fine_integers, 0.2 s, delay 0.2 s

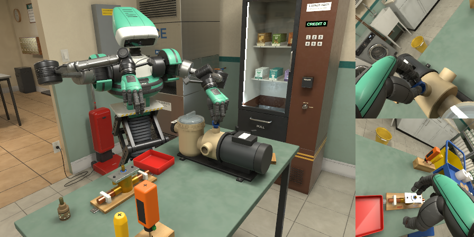R 478 -160 280, 0 -1 -100, 99 -15 0, 59, tips 15 10 124, 24 84 126, 6 84 125, -10 40 66, -22 39 60. L 584 145 201, 6 -1 -100, -100 1 -6, 3, tips 16 -37 124, 23 -55 125, 6 -55 125, -10 -43 56, -22 -41 51. Base. Camera 1406 -462 573, -84 43 -33, 47 88 -4
47842,-16036,27974,23737,20485,-170,5937,1473,965,12417,2417,8408,12565,637,8396,12543,-1007,3992,6611,-2162,3916,5973,58356,14526,20117,-21840,22088,-745,286,1567,-3689,12368,2278,-5493,12531,596,-5458,12526,-999,-4294,5578,-2178,-4148,5127,0,0,0

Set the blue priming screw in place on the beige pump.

47821,-16048,27948,23737,20484,-170,5960,1478,952,12417,2415,8429,12565,633,8414,12545,-1009,3996,6626,-2091,3899,5929,58350,14440,19645,-21763,22198,-647,0,1823,-5263,11780,2157,-4639,12147,525,-4679,12120,-1016,-4279,5571,-2110,-4060,5206,9,-9,-3
